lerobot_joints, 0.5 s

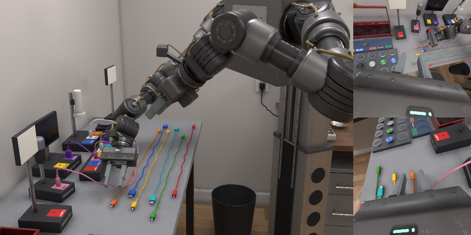R joints 43 13 -62 68 -30 -11 -140, 612 48 59, 38 72 -57, 88 -47 0, 33. L joints 60 60 -40 120 -72 -4 -89, 538 271 347, 46 -55 -70, -77 -64 0, 30. Torso joints 863. Base. Camera 802 1149 625, -33 -89 -31, -94 35 -2
{"right_j1.pos": 42.8, "right_j2.pos": 12.9, "right_j3.pos": -62.4, "right_j4.pos": 67.7, "right_j5.pos": -30.2, "right_j6.pos": -11.3, "right_j7.pos": -139.7, "right_grip.pos": 30, "left_j1.pos": 59.8, "left_j2.pos": 59.6, "left_j3.pos": -40.2, "left_j4.pos": 119.5, "left_j5.pos": -71.9, "left_j6.pos": -4.1, "left_j7.pos": -88.7, "left_grip.pos": 27, "t1.pos": 862.5, "forward.pos": 0.0, "left.pos": 0.0, "turn_left.pos": 0.0}

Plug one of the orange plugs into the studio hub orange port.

{"right_j1.pos": 41.7, "right_j2.pos": 8.2, "right_j3.pos": -64.2, "right_j4.pos": 59.1, "right_j5.pos": -24.8, "right_j6.pos": -8.7, "right_j7.pos": -143.1, "right_grip.pos": 19, "left_j1.pos": 59.8, "left_j2.pos": 59.5, "left_j3.pos": -40.2, "left_j4.pos": 119.6, "left_j5.pos": -71.9, "left_j6.pos": -4.1, "left_j7.pos": -88.6, "left_grip.pos": 27, "t1.pos": 862.6, "forward.pos": 0.0, "left.pos": 0.0, "turn_left.pos": 0.0}
